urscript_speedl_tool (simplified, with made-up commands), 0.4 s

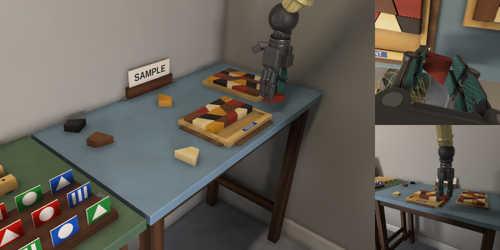R 291 447 1060, 1 100 0, 75 -1 66, 45. Camera 530, 2 48 88, 100 -4 0

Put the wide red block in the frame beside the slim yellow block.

speedl(in_tool([-0.009, -0.219, -0.002, 0.00, 0.00, -1.55]), a=5)
rq_move(167)
